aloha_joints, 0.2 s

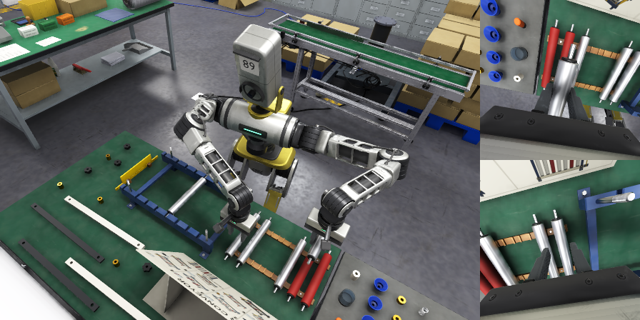R joints 114 -12 -117 64 -54 75 73, 451 101 98, -1 0 -100, -14 -99 0, 39. L joints 134 64 -122 99 -71 96 22, 417 357 186, 0 0 -100, -15 -99 0, 29. Torso joints 293. Base. Camera 948 293 997, -65 -26 -71, -42 91 5
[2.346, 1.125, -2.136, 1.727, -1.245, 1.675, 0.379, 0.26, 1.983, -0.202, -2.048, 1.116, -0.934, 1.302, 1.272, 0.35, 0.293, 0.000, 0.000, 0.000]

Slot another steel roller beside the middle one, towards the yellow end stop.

[2.346, 1.122, -2.134, 1.724, -1.241, 1.679, 0.380, 0.00, 1.892, -0.338, -2.044, 0.920, -0.962, 1.328, 1.253, 0.35, 0.293, 0.000, 0.000, 0.000]
